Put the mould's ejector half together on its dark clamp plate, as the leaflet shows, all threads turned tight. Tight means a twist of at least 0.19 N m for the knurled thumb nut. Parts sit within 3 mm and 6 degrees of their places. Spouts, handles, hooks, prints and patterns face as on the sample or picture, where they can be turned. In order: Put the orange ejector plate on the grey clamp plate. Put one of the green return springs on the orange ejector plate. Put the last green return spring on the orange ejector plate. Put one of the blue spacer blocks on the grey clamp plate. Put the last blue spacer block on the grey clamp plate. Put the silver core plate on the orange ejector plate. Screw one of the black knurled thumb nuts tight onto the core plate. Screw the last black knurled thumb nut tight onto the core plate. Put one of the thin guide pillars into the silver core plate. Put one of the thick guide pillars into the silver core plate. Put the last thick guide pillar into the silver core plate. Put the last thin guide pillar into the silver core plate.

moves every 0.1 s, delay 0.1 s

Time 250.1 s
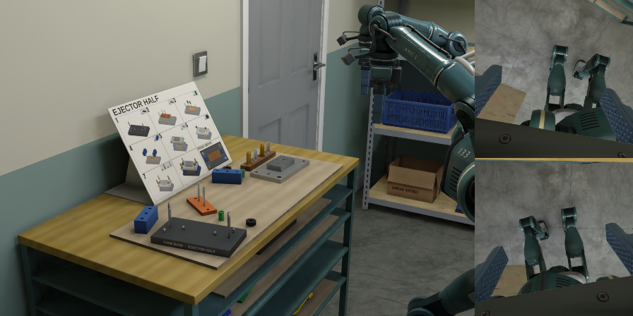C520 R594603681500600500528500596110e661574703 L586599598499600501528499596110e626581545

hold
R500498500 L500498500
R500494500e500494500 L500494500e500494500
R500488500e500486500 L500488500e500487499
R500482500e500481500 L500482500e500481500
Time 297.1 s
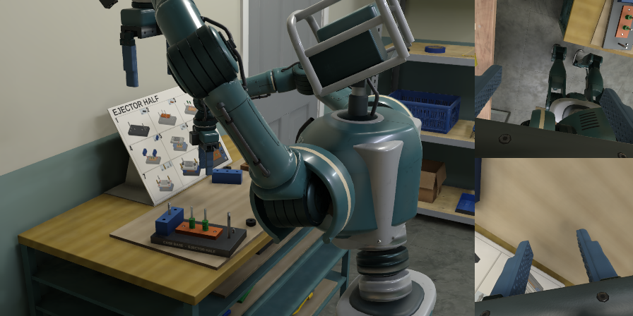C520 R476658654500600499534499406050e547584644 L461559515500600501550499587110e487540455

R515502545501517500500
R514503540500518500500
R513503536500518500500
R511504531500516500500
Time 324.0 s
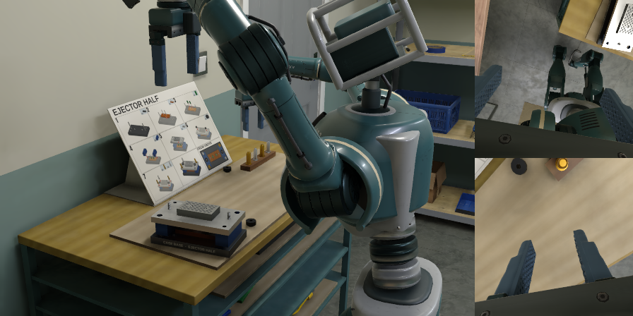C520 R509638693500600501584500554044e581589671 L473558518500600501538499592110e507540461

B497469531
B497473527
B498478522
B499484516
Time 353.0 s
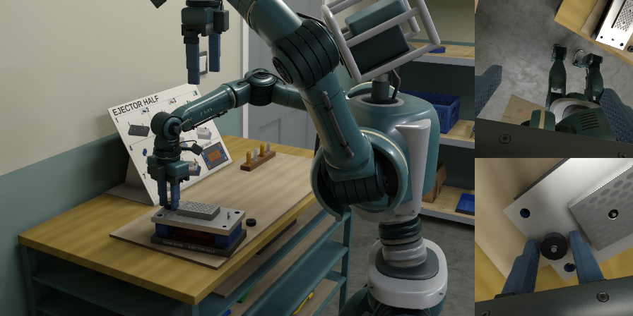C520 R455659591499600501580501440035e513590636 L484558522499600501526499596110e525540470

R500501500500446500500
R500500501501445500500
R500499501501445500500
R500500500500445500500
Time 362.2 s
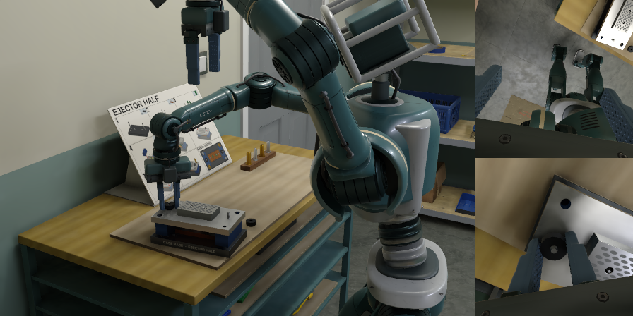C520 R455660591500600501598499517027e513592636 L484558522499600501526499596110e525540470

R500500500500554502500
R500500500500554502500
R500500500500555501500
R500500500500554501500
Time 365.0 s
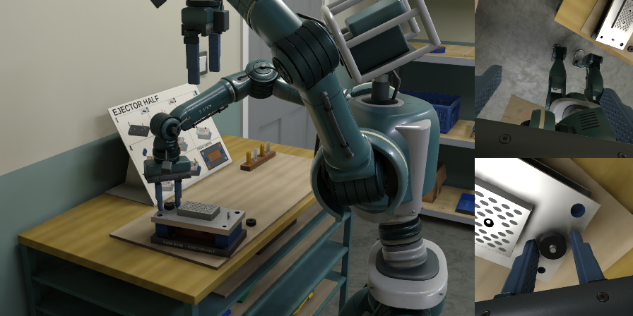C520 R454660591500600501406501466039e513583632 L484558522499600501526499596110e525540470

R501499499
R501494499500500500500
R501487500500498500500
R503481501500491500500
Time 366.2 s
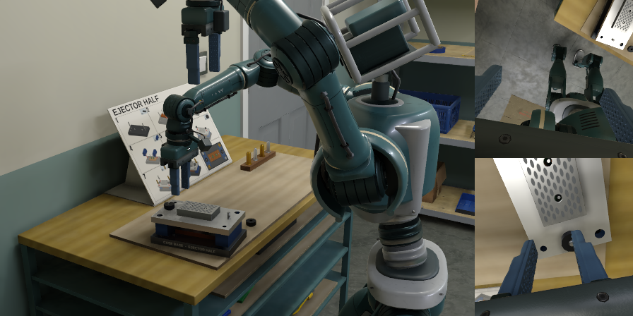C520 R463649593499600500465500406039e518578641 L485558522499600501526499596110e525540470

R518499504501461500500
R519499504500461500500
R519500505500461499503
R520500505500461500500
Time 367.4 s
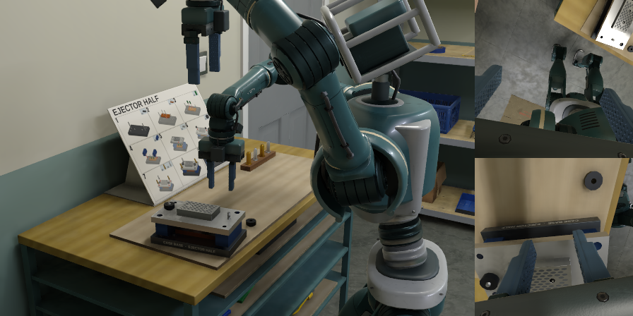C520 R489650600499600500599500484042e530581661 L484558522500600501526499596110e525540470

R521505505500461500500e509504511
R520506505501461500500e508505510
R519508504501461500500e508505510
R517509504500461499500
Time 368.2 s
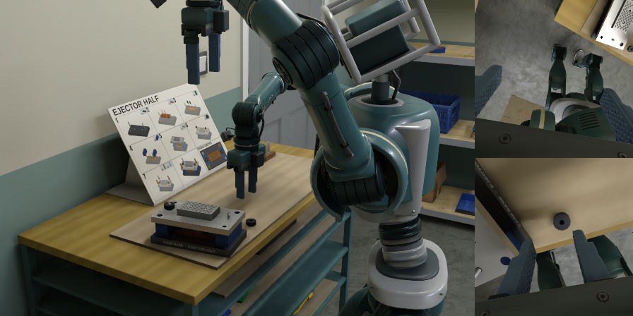C520 R506656604501600499553501585042e537587670 L484558522499600501526499596110e525540470

R511512503500463500500e504504504
R509515503500466500500
R508517502500472500500
R506516501501482500500
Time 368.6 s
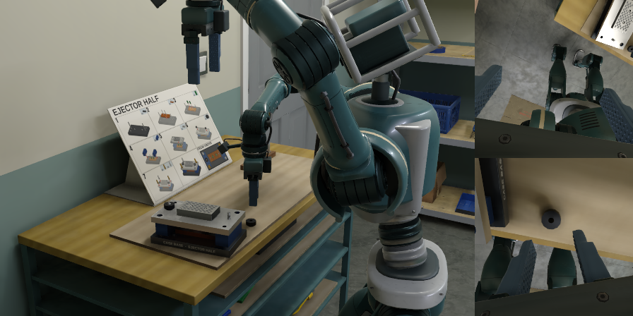C520 R511663605501600499498501600042e538591673 L485558522499600501526499596110e525540470

R503512501501490500500
R501507500
hold
hold
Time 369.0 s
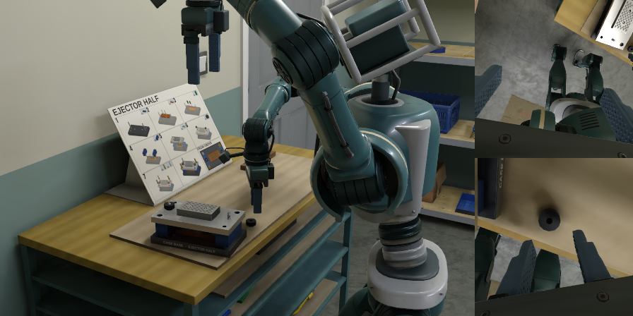C520 R511667605501600500489500599042e538593673 L484558522499600501526499596110e525540470

hold
R497503499
R494508499500500500497
R492514498
R492518498
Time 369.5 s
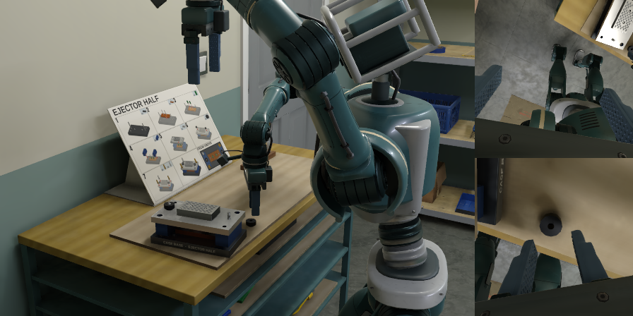C520 R509670605501600500490500599039e536595671 L484558522499600501526499596110e525540470

R495519499
R497516500
R500512500
R500507500
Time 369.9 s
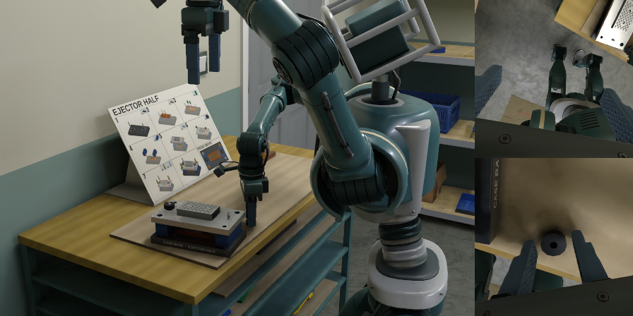C520 R508677604501600500489500599039e534598670 L484558522499600501526499596110e525540470

R500503500
hold
R500500500499499500500
R500500500499499500484
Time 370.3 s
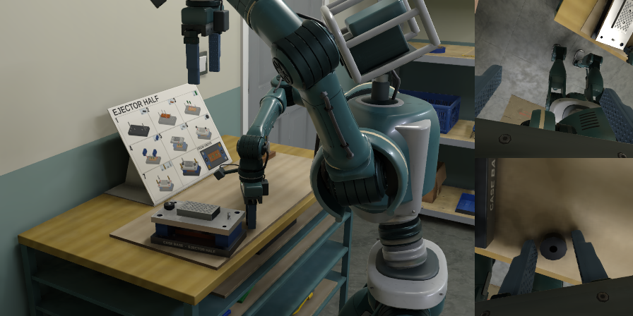C520 R508678604501600500489500599039e534599670 L484558522499600501526499596110e525540470

R500500500500500500500
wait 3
R500500500500500500495
hold
hold
R500493499
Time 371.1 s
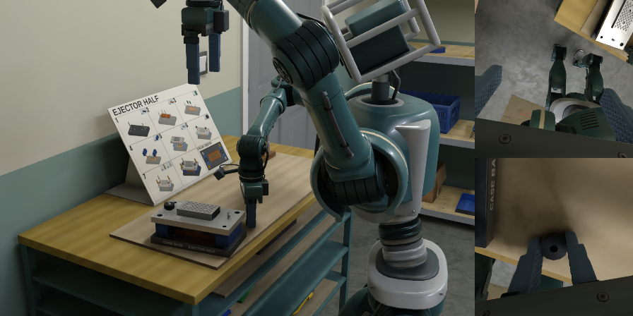C520 R508678604501600500489500599027e534599670 L484558522499600501526499596110e525540470

R499484498500499500500
R498471496500498500500
R496462492500496500500e499477496
R493458485500493500500
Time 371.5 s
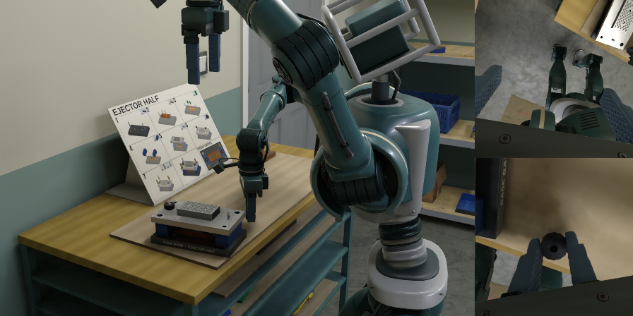C520 R507671603501600500488500599027e534596670 L484558522499600501526499596110e525540470

R489459478500490500500
R485466471500488500500
R482473465500487500500
R482482463500487500500
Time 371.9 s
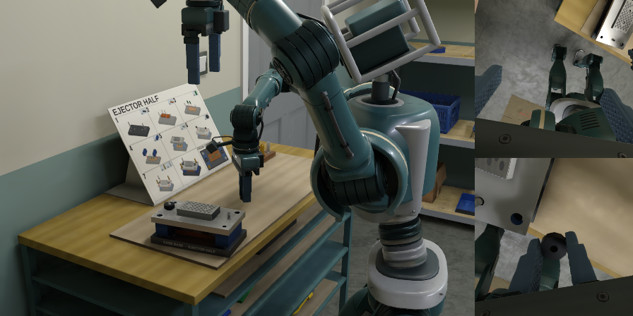C520 R502653592501600500472500596027e527586660 L485558522499600501526500596110e525540470

R483490466500488500500
R485498472500489500500e483499473
R489504480499491500500e488502480
R494507488499494500500e493503489
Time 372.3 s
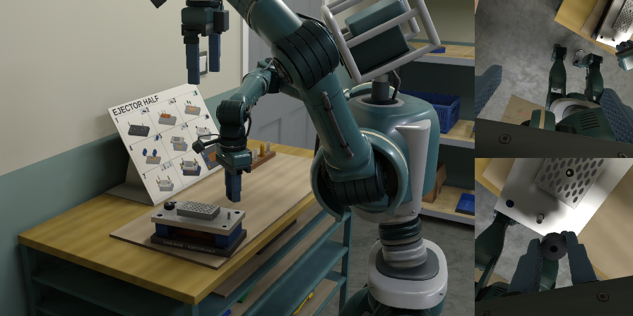C520 R495649580501600500457500590027e520585650 L484558522499600501526500596110e525540470

R497507494500496500500
hold
hold
hold
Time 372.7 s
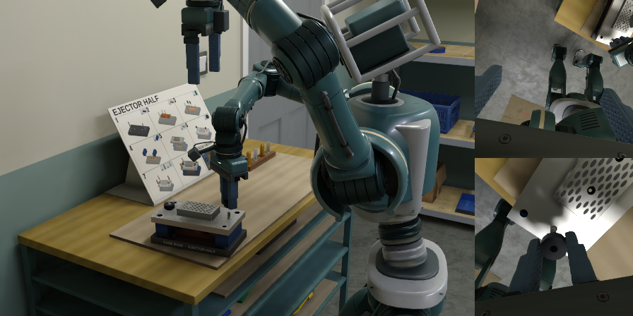C520 R494652577501600500451500587027e518586646 L484558522499600501526499596110e525540470

R500500500
R499501500
R499503500
R500504499
R500504499
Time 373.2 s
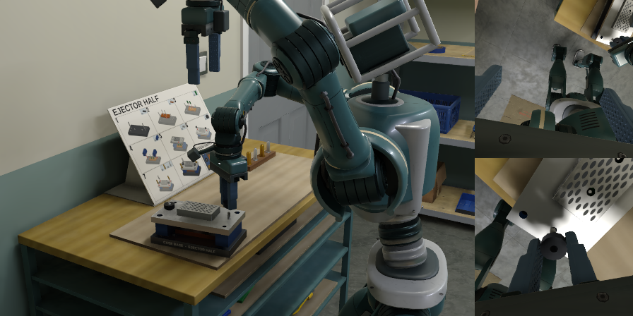C520 R493653577501600500451500587027e518587646 L484558522499600501526499596110e525540470

R500505500
R500505500
R500505500
R500505500500499500500
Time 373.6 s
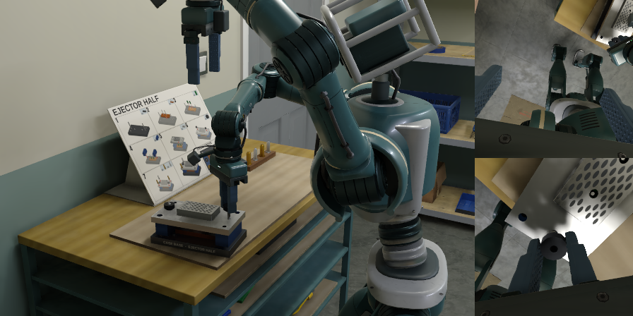C520 R493655576501600500451500587027e517588646 L484558522499600501526499596110e525540470

R500505500
R500505500
R500505500
R500505500
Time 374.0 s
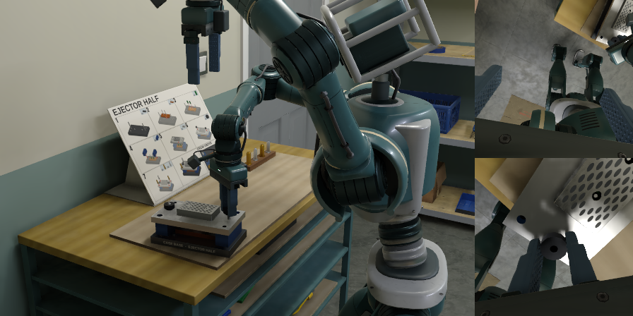C520 R493657576501600500450500587027e517589646 L484558522499600501526499596110e525540470

R500505500
R500505500
R500504500
R500500500
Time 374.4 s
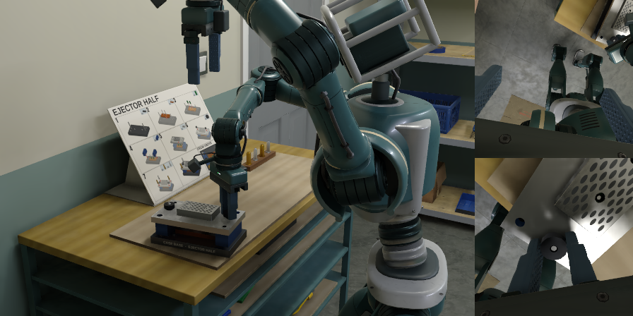C520 R493658576501600500450501587027e517590646 L485558522499600501526499596110e525540470

hold
hold
hold
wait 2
R500500501500513500500
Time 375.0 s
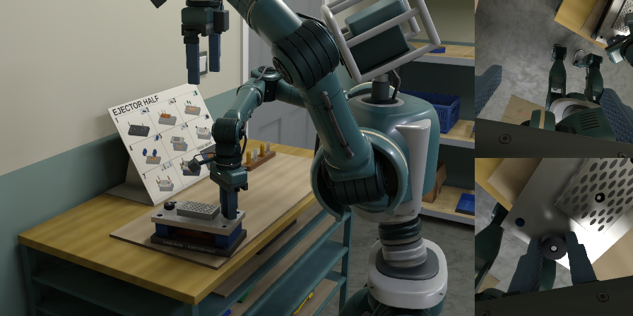C520 R493658576501600500450501587027e517590646 L484558522499600501526499596110e525540470

R500501501500526500500
R500501500500539500500
R500501500500548500500
R500501500500553500500e501492498
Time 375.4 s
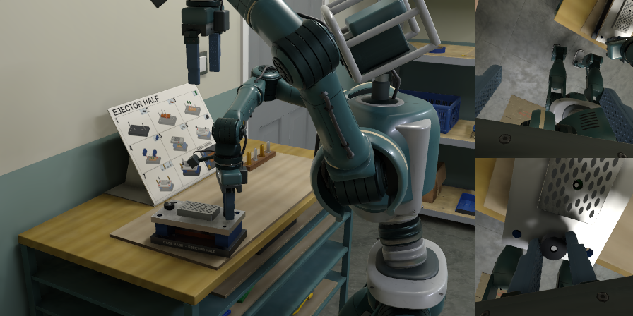C520 R493658576501600500492500600027e517589646 L485558522499600501526499596110e525540470

R500501500500554500500
R500501500500554500500
R500501500500553499500
R500501500500553499500
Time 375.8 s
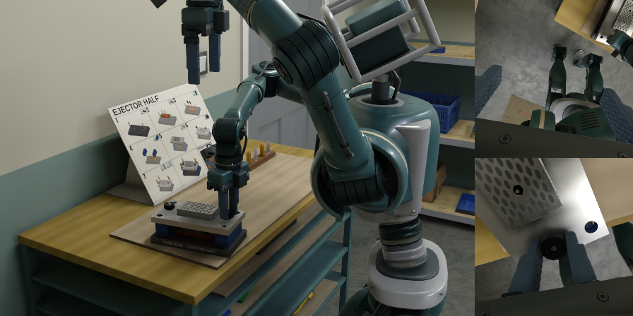C520 R493659576500600500566500575027e517587645 L485558522499600501526499596110e525540470

R500501500501554499500e500492496
R500501500501554499500
R500501500501554499500
R500501500500554499500e501490495
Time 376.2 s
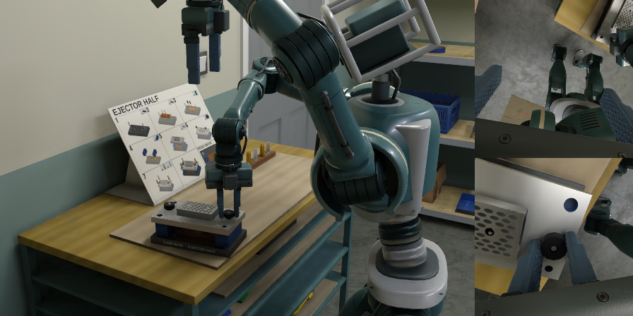C520 R493659576501600500600499495027e518583644 L485558522499600501526499596110e525540470

R500501500500553499500
R500501500501554499500
R500501500500554499500
R500501500500554500500
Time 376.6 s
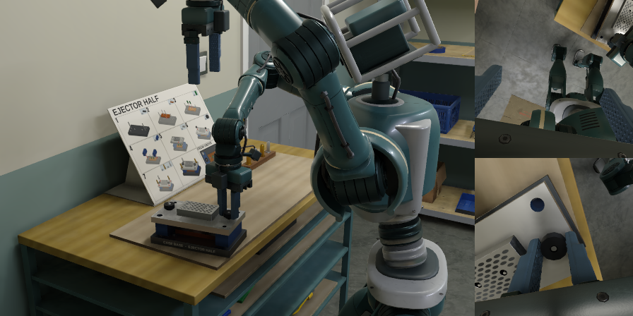C520 R493659576501600500573500432027e518579642 L485558522499600501526499596110e525540470

R500501500500553500500
R500501500500554499500e502488494
R500501500500553499500
R500501500500553500500
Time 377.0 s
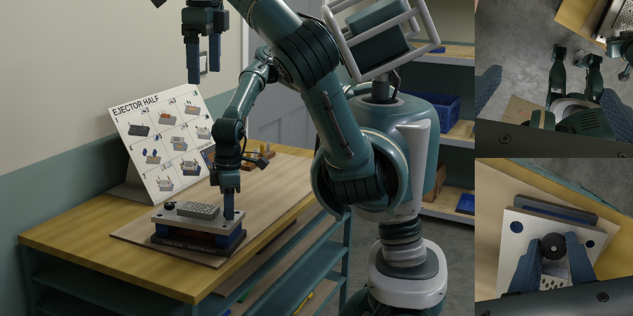C520 R493659576501600500502500400027e519575641 L485558522499600501526499596110e525540470

R500501500500553500500
R500501500500554499500
R500501500501554499500
R500501500501554499500e504485488
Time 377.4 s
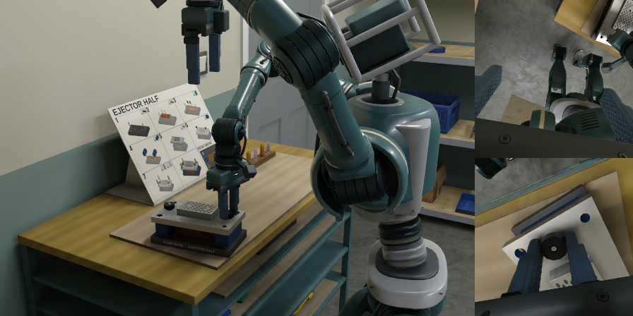C520 R493659576501600500430501429027e520570638 L485558522499600501526499596110e525540470

R500501500500552499500
R500501500500543499500
R500501500501533499500
R500501500500518499500
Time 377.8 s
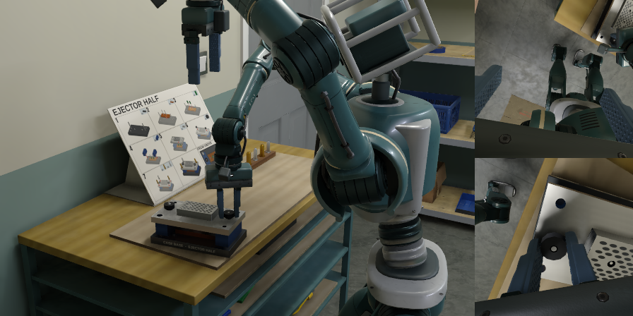C520 R493659576501600499400501491027e522564634 L485558522499600501526499596110e525540470

R500501500500506499500
hold
hold
R500500500500500500500
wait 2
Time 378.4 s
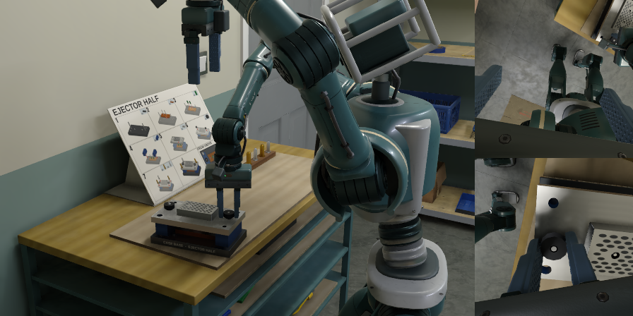C520 R493659576501600500400501502027e523563632 L484558522499600501526499596110e525540470

hold
R500500500500499500510
R500501500500496499508
R500501500500487499500
R500500500500476500500
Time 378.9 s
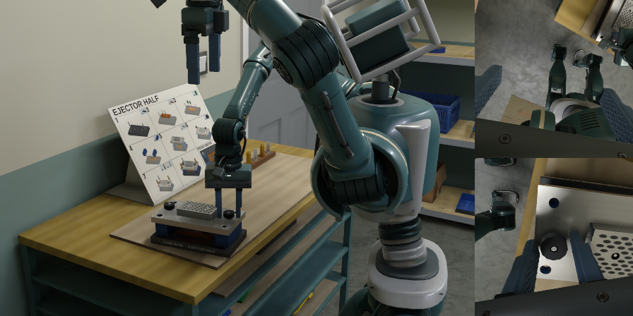C520 R493659577501600500400501499035e522563632 L485558522499600501526499596110e525540470

R500500500500462501500
R500500500500452500500
R500500500499448500500
R500500500499447500500
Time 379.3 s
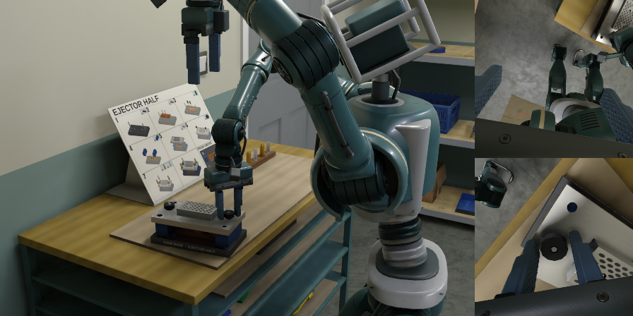C520 R493659576502600500419501441035e521569637 L485558522499600501526499596110e525540470

R500500500500446501500
R500500500500447501500
R500500500500447500500
R500500500500446500500e498510505
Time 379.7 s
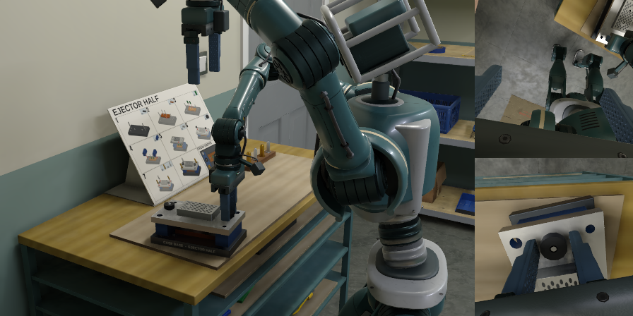C520 R494659576501600500476501403035e519574640 L484558522499600501526499596110e525540470

R499501500500446500500
R500500500499447500500
R500500500499447500500
R500500500500447500500e499506504
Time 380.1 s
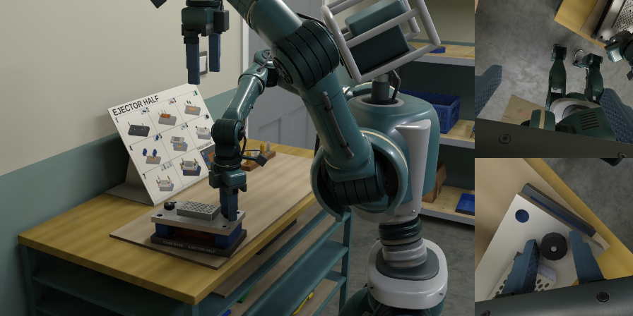C520 R493659576501600500553499415035e518579642 L484558522499600501526499596110e525540470

R500500500500446500500
R500500500500446501500
R500501500499447500500
R500500500499446500500
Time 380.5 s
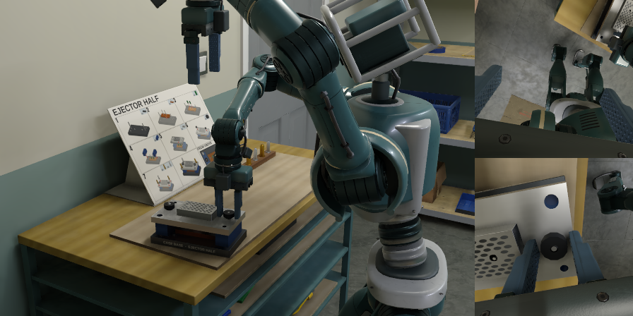C520 R493659576501600501598499479035e518582643 L484558522499600501526499596110e525540470

R500500500500446500500e499507502
R500500500500447501500
R500500500500447500500
R500500500500447500500
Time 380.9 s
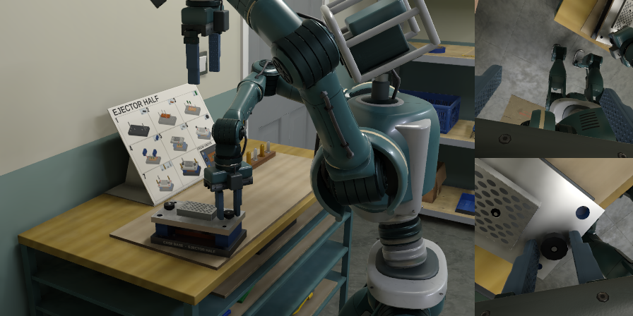C520 R493659576501600500583499555035e517586645 L484558522499600501526499596110e525540470

R499500500500447500500e500503502
R500500501500446500500
R500500500500446500500
R500500500499448500500
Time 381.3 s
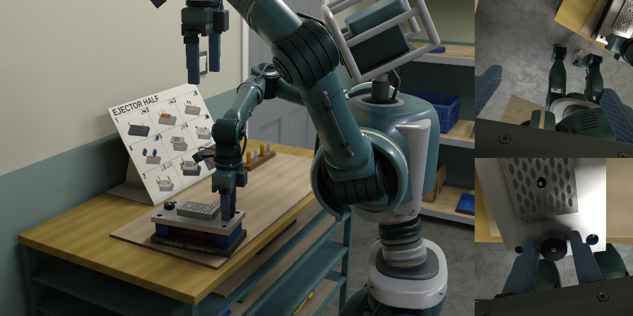C520 R493659576501600500519500598035e517588646 L484558522499600501526499596110e525540470

R500500500499457500500
R500500500500468500489
R500500499500482500500
R500500499500496500500
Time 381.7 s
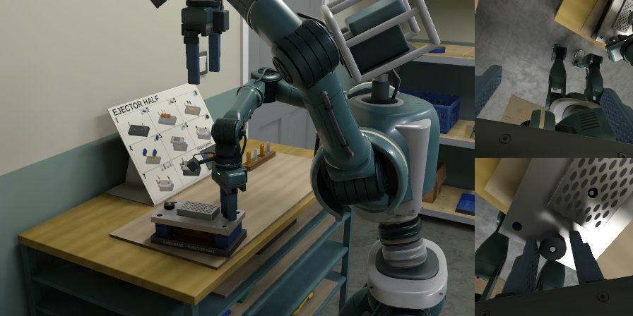C520 R493659577501600500456501590033e517591646 L484558522499600501526499596110e525540470

R500500501500512500500
R500500501500526500500e501493499
R500500501501540500495
R500500500501550500500
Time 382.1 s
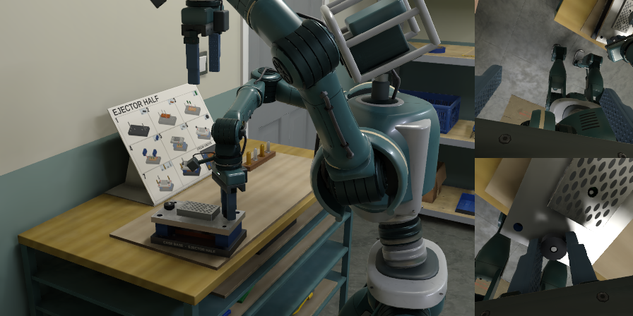C520 R493659576501600499475501597027e517589646 L484558522499600501526499596110e525540470

R500500500501554500500
R500500500501554500500
R500500500501555499500e500492496
R500500500501556499500
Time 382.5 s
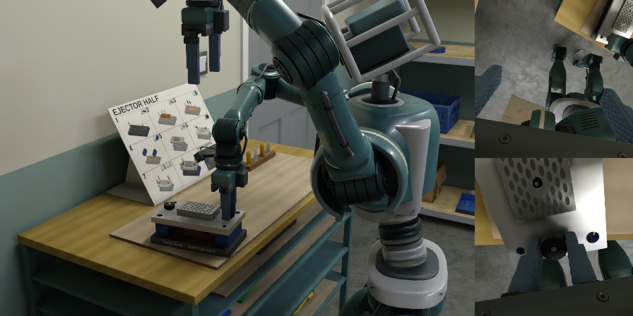C520 R493659576500600500543500590027e517588646 L485558522499600501526499596110e525540470

R500500500501555499500
R500500500501555499500
R500500500501555499500e501490497
R500500500500555499500
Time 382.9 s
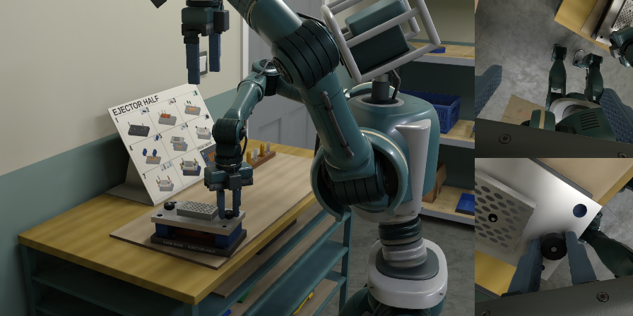C520 R493659576501600500596499529027e518585645 L485558522499600501526499596110e525540470

R500500500500555499500
R500500500500555499500
R500500500500555499500e501490495
R500500500500555499500
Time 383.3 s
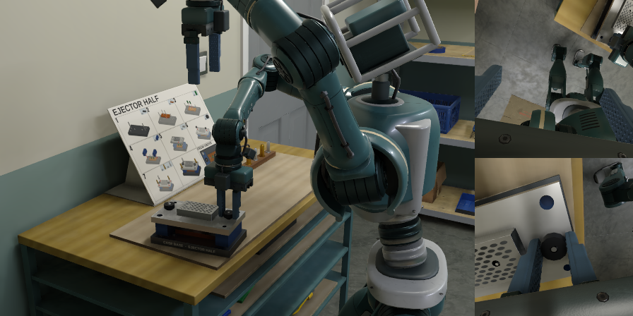C520 R493659576501600500587500450027e518581643 L485558522499600501526499596110e525540470

R500500500500555499500
R500501500500555499500
R500501500500555499500e502488493
R500501500500555499500
